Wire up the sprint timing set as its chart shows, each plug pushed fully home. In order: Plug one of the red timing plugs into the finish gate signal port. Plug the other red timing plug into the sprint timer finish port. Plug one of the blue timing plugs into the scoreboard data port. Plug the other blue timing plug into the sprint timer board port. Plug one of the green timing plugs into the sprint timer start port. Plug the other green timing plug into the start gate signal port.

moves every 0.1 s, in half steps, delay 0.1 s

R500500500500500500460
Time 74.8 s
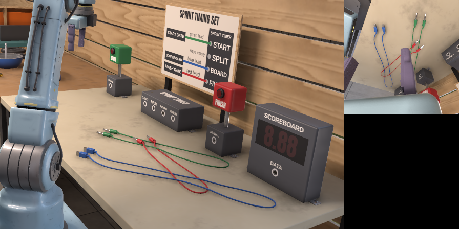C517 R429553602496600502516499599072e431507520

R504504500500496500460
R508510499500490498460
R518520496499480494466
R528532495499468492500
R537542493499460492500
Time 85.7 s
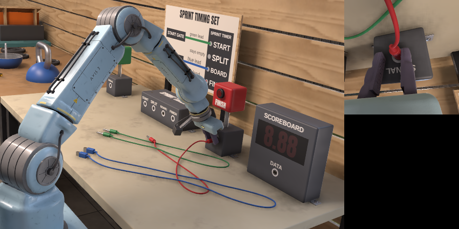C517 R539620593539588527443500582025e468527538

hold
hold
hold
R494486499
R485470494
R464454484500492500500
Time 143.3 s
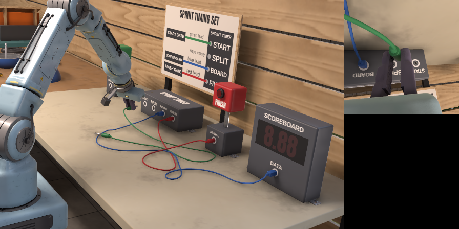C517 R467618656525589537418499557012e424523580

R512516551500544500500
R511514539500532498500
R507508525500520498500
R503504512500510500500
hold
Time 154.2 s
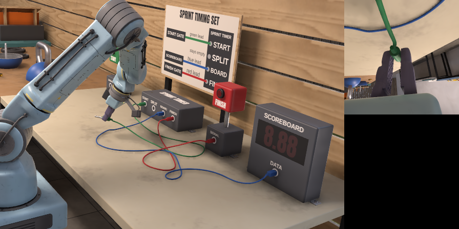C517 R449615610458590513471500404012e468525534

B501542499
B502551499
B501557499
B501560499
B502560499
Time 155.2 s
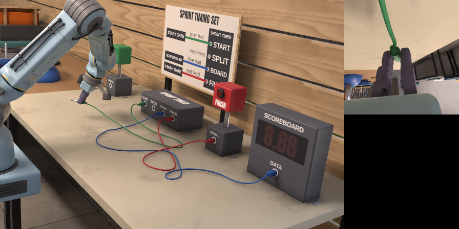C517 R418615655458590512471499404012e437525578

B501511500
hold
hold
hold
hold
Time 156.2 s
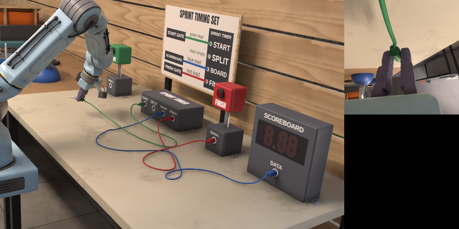C517 R416615663460590519456499410012e433524585

R507500554502550500500
R507500554502552498500
R507498554500552498500
R505498554500552500500
R507500554500552500500
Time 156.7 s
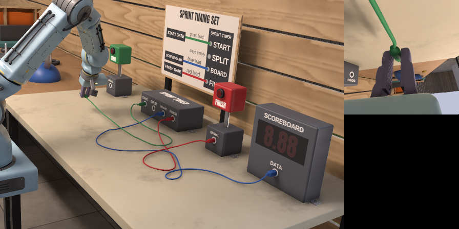C517 R418615678474590535419499441012e426521593

R506500552500552498500
R507500554502550498500
R506500552502550498500
R508500551500552500500
R508498551500552500500
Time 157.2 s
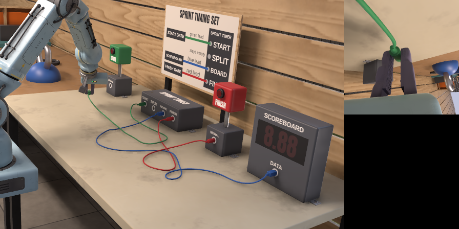C517 R419616692493590544401500486012e413518606

R508500549500552498500
R506502552500552498500
R507502556500552498500
R509506559498552500500
R510508563500552500500
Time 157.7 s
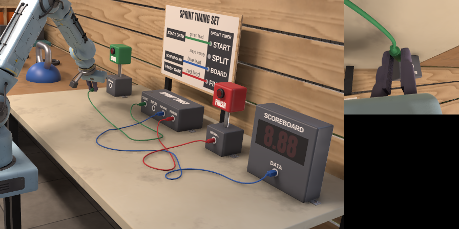C517 R422616706515590542406499534012e393519623

R510512567500552498500
R511514571500552498500
R511516573500548498500
R511518571500544498500
R507514556500532500500
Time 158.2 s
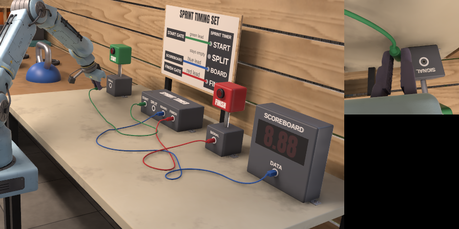C517 R425619725532590530432500573012e377534643

R504510536500522500500
R504504516
hold
hold
hold
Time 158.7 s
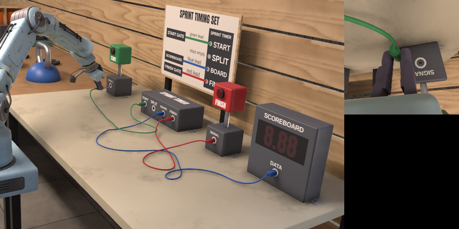C517 R425621732536590525443500582012e373544652

R498500514
R494500529
R493502539
R495502541500502500500
R504500532
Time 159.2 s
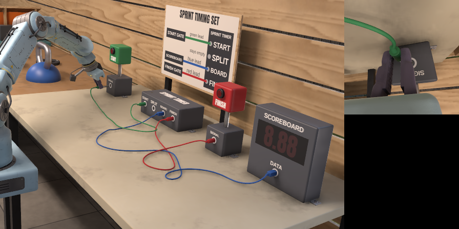C517 R424621738536590525443500582012e374548654

R513500521
R518498514
R518502514
R518500514
R520500512
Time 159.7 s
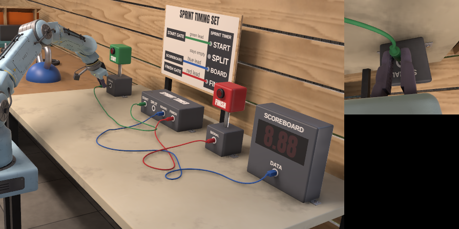C517 R427621744536590525443500582012e378556658

R522500513
R522500513
R522500513
R526500515
R520500512
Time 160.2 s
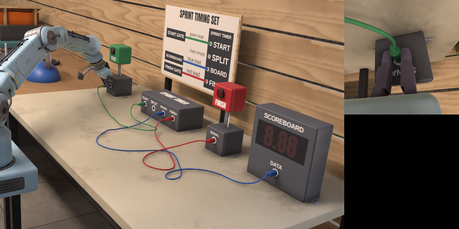C517 R431621747536590524443500582012e382561660

hold
hold
R506500501
R500500498
hold
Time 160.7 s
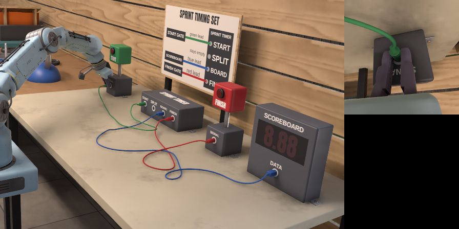C517 R432621747536590525443500582012e383563660

R500500498
hold
hold
R500500498500500500513
hold
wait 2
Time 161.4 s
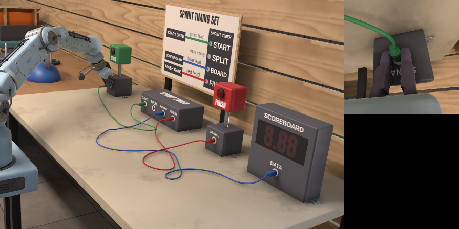C517 R432621747536590526443500582019e383561660

hold
hold
hold
R498500500
R498500502
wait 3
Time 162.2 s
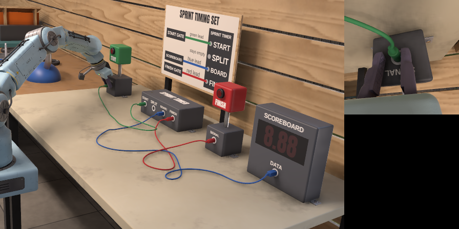C517 R432621747536590525443500582025e383562660

R494488499
R485474494
R472454483
R458440473500500500524
R447430464
R442428459500500498500
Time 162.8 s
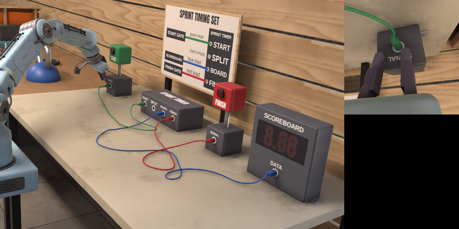C517 R426612744536590526443500582026e377553656

R445432460
R449438464
R464454472
R478472483
R489488493500500500500
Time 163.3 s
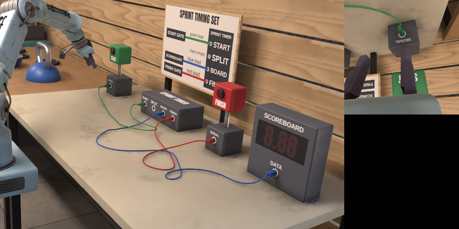C517 R412595734537589526443500582049e366535645

hold
hold
hold
hold
hold
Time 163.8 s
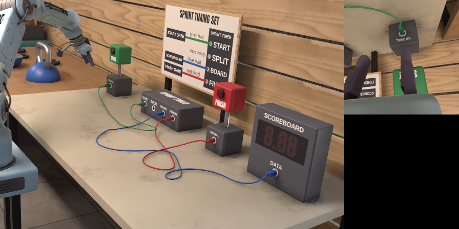C517 R411594733537589526443500582049e365534644

hold
hold
hold
hold
hold
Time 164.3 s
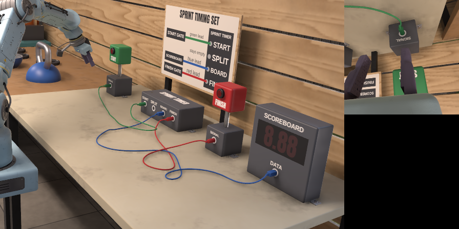C517 R411594733537589526443500582049e365534644

done
